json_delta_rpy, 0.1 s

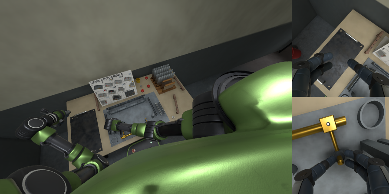R 344 117 47, 3 14 -99, 17 97 14, 17, tips 0 -18 146, 12 16 146, -12 16 146. L 481 414 356, 32 30 -90, 57 -82 -7, 30, tips 0 24 146, 12 -23 147, -12 -23 147. Base. Camera 93 -23 1003, 44 -19 -88, -39 -92 0

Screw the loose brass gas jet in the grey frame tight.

{"right": {"position": {"x": 0.4, "y": -0.6, "z": 0.2}, "rotation": {"roll": -2.1, "pitch": -0.3, "yaw": 10.9}, "grip": 0.14}}
